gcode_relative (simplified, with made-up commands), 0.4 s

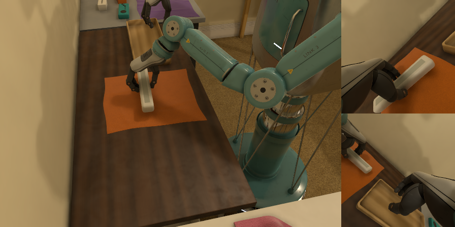R 458 -239 142, 0 0 -100, 100 -1 0, 32, tips 15 23 124, 21 70 125, 4 70 125. L 538 -5 51, 0 0 -100, -100 1 0, 30, tips 16 -25 124, 21 -70 125, 4 -70 125. Base. Camera 577 680 608, -13 -69 -71, -98 18 0

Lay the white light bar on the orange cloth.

T1 G91 G1 X0.0 Y0.0 Z0.0 A0.0 B0.0 C0.0 S32.3
T2 G91 G1 X2.8 Y-0.6 Z-22.8 A0.5 B-0.1 C0.0 S15.6
